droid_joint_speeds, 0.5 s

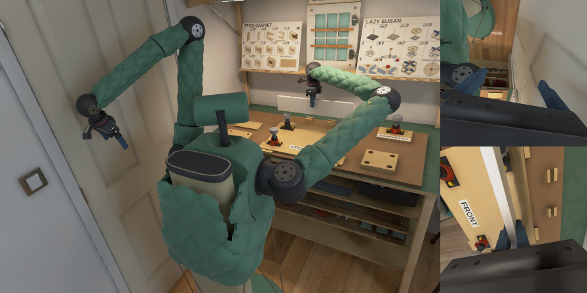R joints 110 31 -102 88 -73 90 -34, 850 -100 222, 1 0 -100, 100 -2 1, 12. L joints 158 -3 24 134 20 84 13, -119 425 427, 32 12 -94, 6 99 15, 110. Torso joints 575. Base. Camera -765 -585 991, 69 51 -51, 52 -84 -14

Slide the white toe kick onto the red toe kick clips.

[0.10, 0.21, 0.02, 0.61, 0.04, -0.05, 0.39, 1.00, 0.00, 0.00, 0.00, 0.00, 0.00, 0.00, 0.00, 0.00, 0.000, 0.000, 0.000, 0.000]
